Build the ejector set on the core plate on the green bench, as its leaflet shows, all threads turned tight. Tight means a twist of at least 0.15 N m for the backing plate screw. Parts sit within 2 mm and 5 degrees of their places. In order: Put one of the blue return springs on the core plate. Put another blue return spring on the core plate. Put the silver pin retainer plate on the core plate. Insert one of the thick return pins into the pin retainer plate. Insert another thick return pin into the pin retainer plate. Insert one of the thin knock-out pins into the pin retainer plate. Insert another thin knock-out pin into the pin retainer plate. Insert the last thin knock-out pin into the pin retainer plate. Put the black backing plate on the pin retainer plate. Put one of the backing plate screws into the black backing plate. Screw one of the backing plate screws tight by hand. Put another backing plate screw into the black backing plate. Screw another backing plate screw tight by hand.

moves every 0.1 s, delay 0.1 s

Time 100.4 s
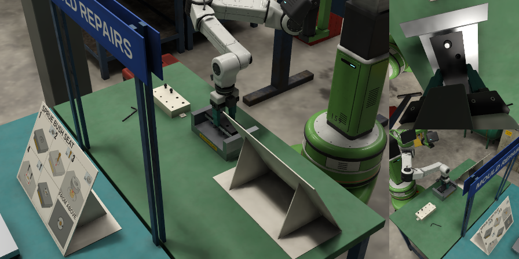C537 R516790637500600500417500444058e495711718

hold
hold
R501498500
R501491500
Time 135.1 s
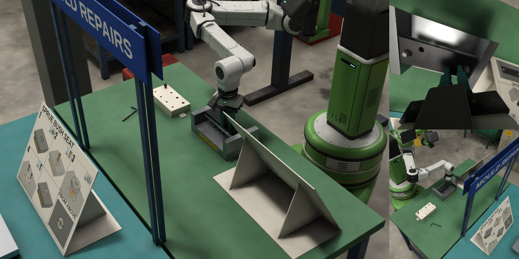C537 R519788627500600500592500460018e494715708

R500499500500495500500
hold
hold
hold
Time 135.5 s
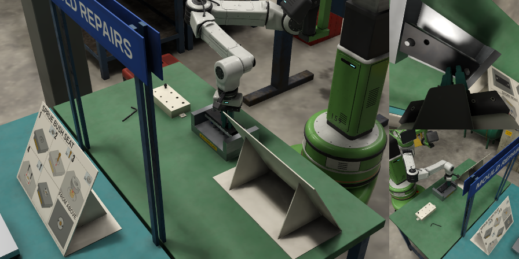C537 R519788627500600500597500474012e494715708

hold
R500499500500522500500
R500499500500545500500
R500499500500555500500e500498501
R500499500500555500500
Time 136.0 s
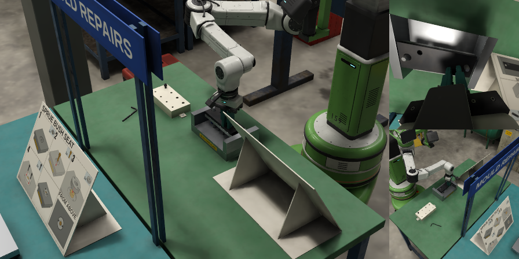C537 R519788627500600500577500436012e494716708

R500499500500555500500e501497498
R500499500500555500500
R500499500500555500500
R500499500500555500500e500498500
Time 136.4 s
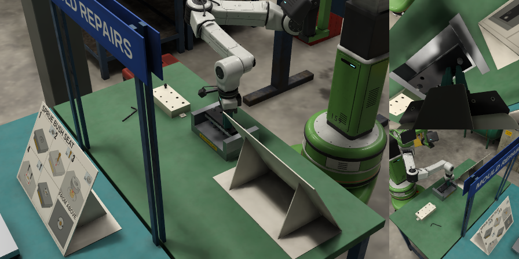C537 R519788627500600500506500400012e494715708

R501499500500555500500
R501499500500555500500e500497500
R500499500500555500500
R500499500500555499500e501498498
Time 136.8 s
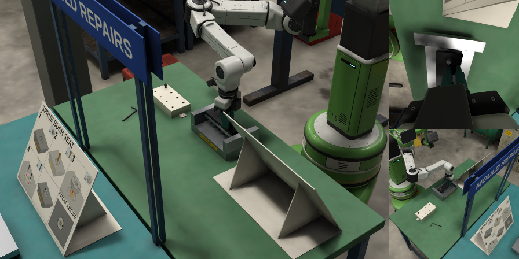C537 R519788627500600500431499428012e494714708

R500499499500556499500
R500499499500556500500
R500499499500555500500e500498499
R500499499500555500500
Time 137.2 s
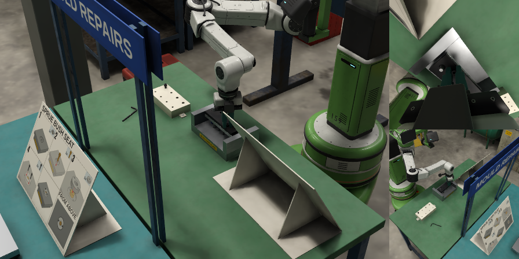C537 R519788627500600500400500502012e494714708

R500499499500555500500e500498500
R500499499499555500500
R500500499499555500500e500498502
R500500499500555500500
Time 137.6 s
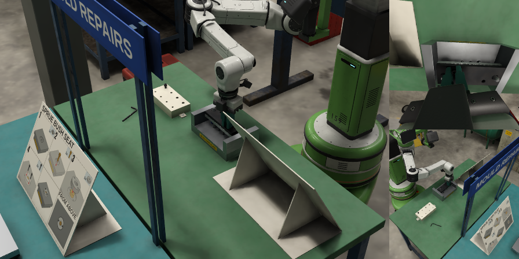C537 R519788627500600500433500575012e494714708

R500500500500556500500
R500500500500552500510e500497501
R500500500500535500506
R500500500500517500500
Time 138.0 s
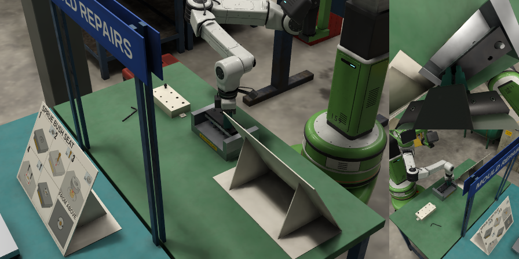C537 R519788627500600500504500600012e494713708

R500500500500506500500
hold
hold
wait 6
R500490501
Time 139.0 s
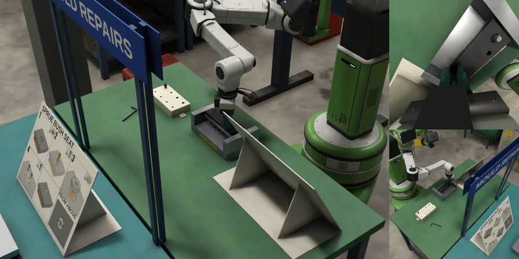C537 R519788627500600500512500599018e494713708

R499479502500499500500
R495471507500494500500
R490471514500486500504
R481484526500476500500
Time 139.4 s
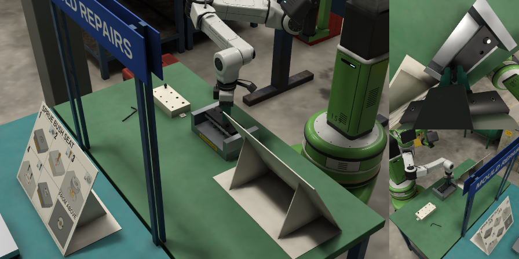C537 R517779629500600500506500600018e495709710

R475499535500467500500e501503543
R471507540500462500500e503507546
R471508541500460500500e505510546
R470509542500460500500e508509544
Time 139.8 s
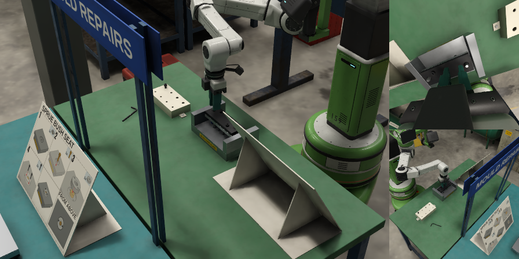C537 R506778644500600499458501591022e496708727

R470510542501460500500
R470510541501460500500
R470509541500460501500
R470508541500460501500e514507535
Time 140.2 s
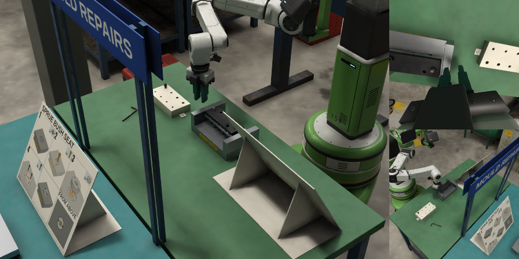C537 R494782662500600500414500551022e500713745

R470509541500459500500e515503532
R470509541500459500500
R470509542500460501500
R470508541500460501500
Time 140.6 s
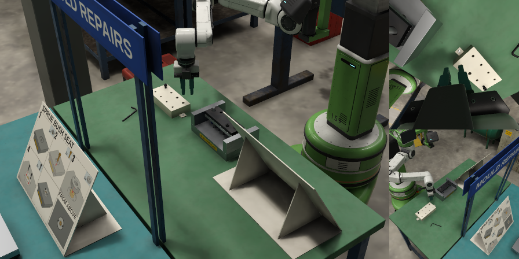C537 R481786680500600499400500493022e507716760

R470509541500460500500e513505520
R470509541501460500500e512501517
R471509541500460501500e511504515
R472508538500462501500e509506512
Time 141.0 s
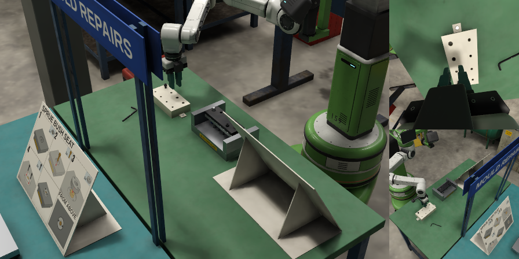C537 R468790698501600500421500439022e513719769

R475509535500466501500e507505509
R483514524500476501500
R490517514500486501500
R496515505
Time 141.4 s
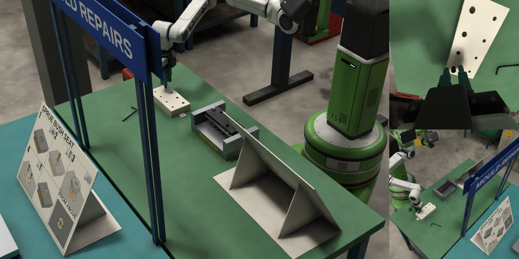C537 R459795711500600499453500412022e516721774

R498510501500498500500
R500505500
hold
hold
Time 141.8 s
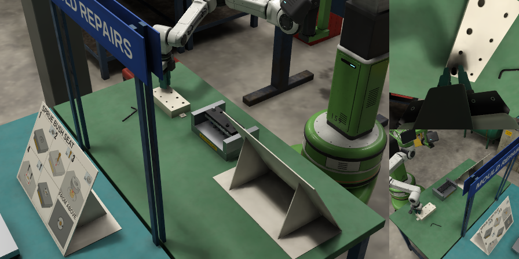C537 R458799712500600499457500410022e516725774

hold
hold
hold
hold
R500499499
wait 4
R501499500
hold
hold
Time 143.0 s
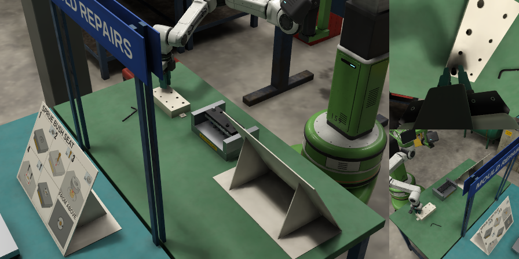C537 R458799712500600500457500410022e516725774

hold
R500499500500500500478
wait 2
R500500500
hold
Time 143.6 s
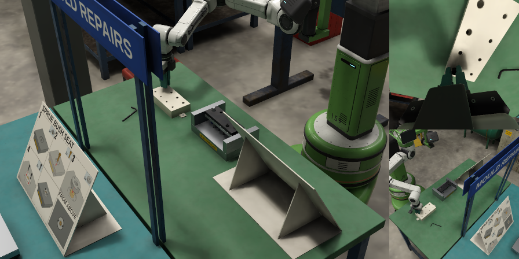C537 R458799712500600500456500410012e516724774

hold
R500496500
R500488500
R503479497500498500500
R508472491500493500500
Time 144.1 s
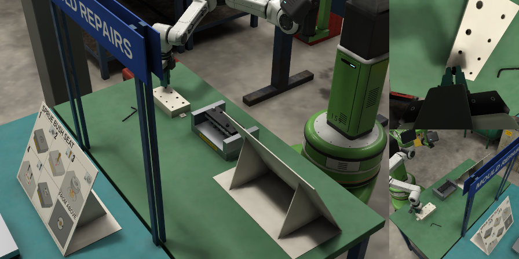C537 R458797712500600500456500410011e516723774

R517474482501485500500e498482496
R526483471500477500500e496486494
R532490463500471500500e493493491
R535492461500469500500e491495488
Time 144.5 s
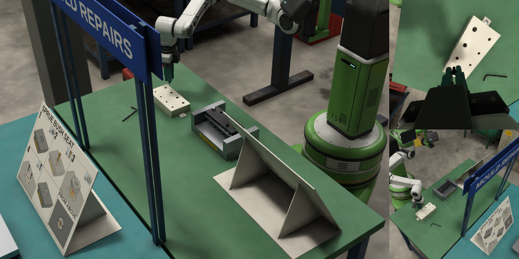C537 R465787704500600500476500403011e516717773

R536493461500468499500e489494484
R536493461500468499500
R535492460500468500500
R535492460500469500500
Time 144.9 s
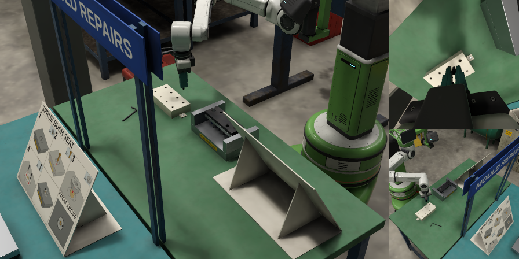C537 R480784687500600500524500403011e511715766

R535492460500469499500e484496473
R535492460499468499500e484495468
R535492461499468500500e485494466
R536493461500469500500
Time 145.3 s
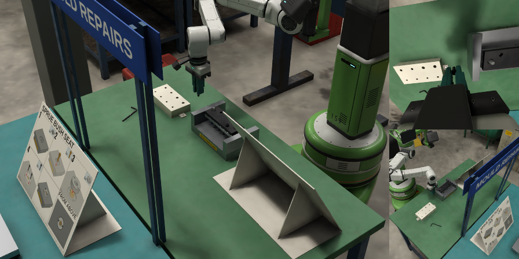C537 R495780669500600500566500425011e504713754

R534493462500470500500
R530493465500472499500
R524498473500478499500
R517505482500486500500e494503480
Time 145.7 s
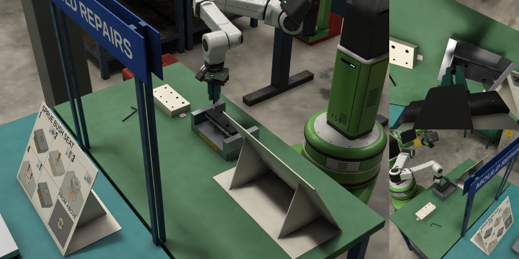C537 R509777653500600500592500461011e498712738

R509509490499492500500e497505489
R504509496e499504495
R501507499e499505500
hold
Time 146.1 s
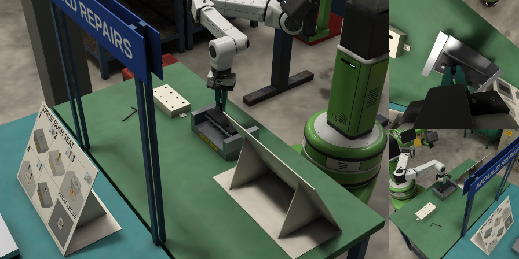C537 R514781647500600500597500475011e496714732

hold
hold
hold
R500504501
R500508501
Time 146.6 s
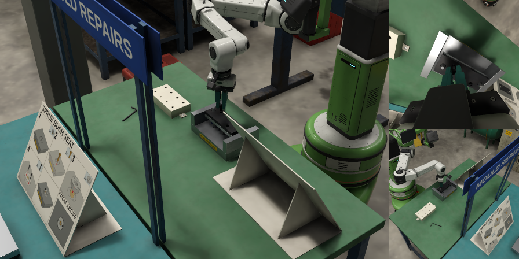C537 R514781647500600500597500475011e496715732

R500509500
R500509500
R500509500
R500507500
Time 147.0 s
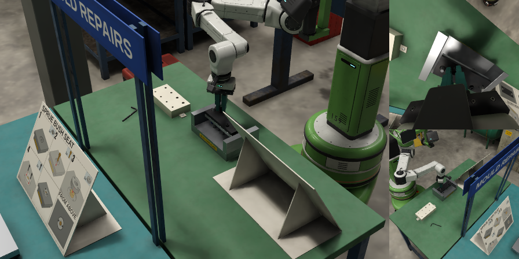C537 R514785648500600500597500475011e496717732

R500503500
R500502500
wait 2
R500502500501523500500
R500502500501546500500e500500498
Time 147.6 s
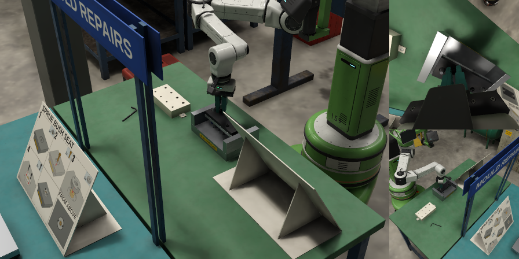C537 R514786648500600500597500475011e496718732

R500502500500554500500
R500502500500555500500
R500502500500556500500e500500499
R500502500500556500500
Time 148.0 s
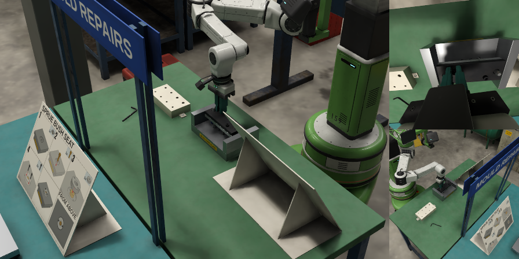C537 R514787647500600500555500417011e496719731

R500502500500555500500
R499502500500555500500
R500502501500556500500e500500501
R500502501500556500500
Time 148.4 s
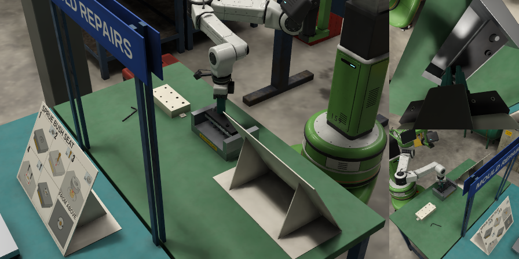C537 R514787647500600500477500403011e496720731

R500501501501555500500
R500501501501555500500
R500501501500556500500e500502501
R500501501500556500500
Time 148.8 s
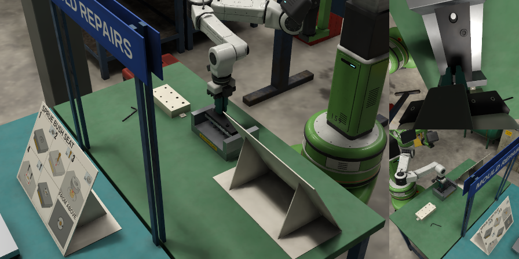C537 R514787647500600500413500450011e496720731

R500501501500556500500e500499500
R500501501500556500500
R500501501501555500500
R500501501501555499500e500501499
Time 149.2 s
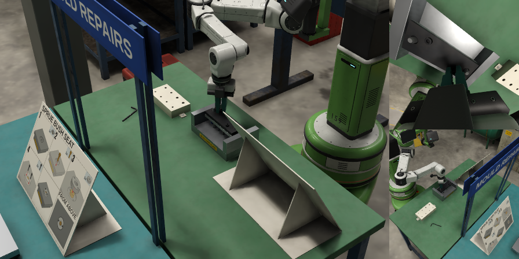C537 R514787647499600499405500530011e496720732

R500501501500556500500
R500501501500556500500
R500501501500555500500e500502501
R500501501500555500500
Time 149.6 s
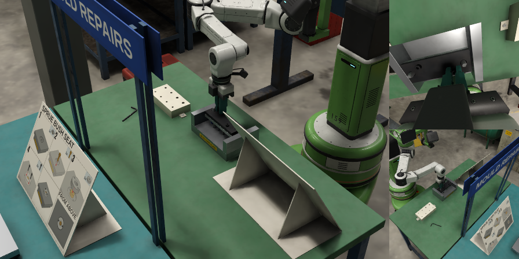C537 R514787647500600500457500590011e496721732

R500501500500555500500e500500499
R500500500500556500500
R500500500500556500500
R500500500500552500510e500502500
